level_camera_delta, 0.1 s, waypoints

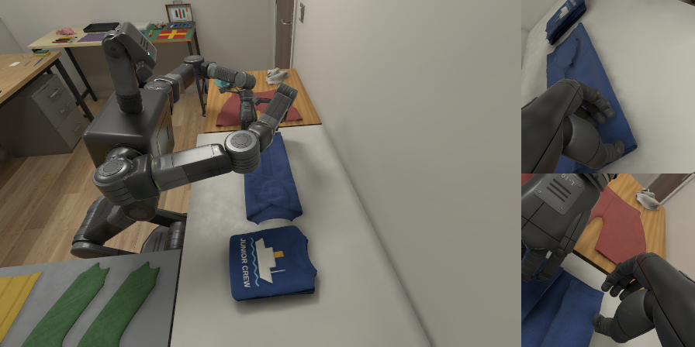R 54 613 891, -1 100 1, -8 -1 100, 33, tips 15 23 124, 21 71 125, 4 71 125, -12 72 122, -28 74 110. L -82 665 908, 0 100 -1, -7 1 100, 33, tips 15 -22 125, 21 -71 125, 4 -71 125, -12 -71 122, -28 -74 109. Base. Camera 709, -1 72 70, 100 2 0

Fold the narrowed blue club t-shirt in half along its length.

R510550520499501499501t501500500i500500500m500500500r500501500l500500500 L502516498500500500501t500500499i500500500m500500501r500499500l500500500 B499500500
